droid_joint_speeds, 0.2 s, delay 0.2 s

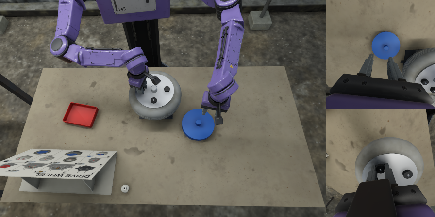R joints 72 17 109 91 -62 -129 -128, 492 -5 165, 1 0 -100, -89 45 -1, 24. L joints 103 28 67 52 -40 -101 -148, 658 270 198, 0 0 -100, -35 -94 0, 40. Torso joints 730. Base. Camera 968 67 957, -42 1 -91, 11 99 -3

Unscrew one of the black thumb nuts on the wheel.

[0.14, 0.03, -0.16, -0.01, 0.03, 0.19, 0.84, 0.58, 0.00, 0.00, 0.00, 0.00, 0.00, 0.00, 0.00, 0.57, 0.000, 0.000, 0.000, 0.00]
